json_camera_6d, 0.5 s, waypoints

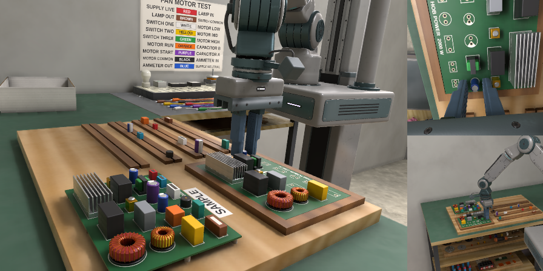R 69 23 543, -6 96 27, -82 10 -56, 20. Camera 216, 6 -96 -26
{"arm": {"position": [0.069, 0.023, 0.543], "rotation": [0.564, 0.259, -0.784, -0.823, 0.103, -0.558], "gripper": 0.020}}

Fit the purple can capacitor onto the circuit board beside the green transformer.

{"arm": {"position": [0.042, -0.020, 0.549], "rotation": [0.562, 0.257, -0.786, -0.825, 0.103, -0.556], "gripper": 0.020}}
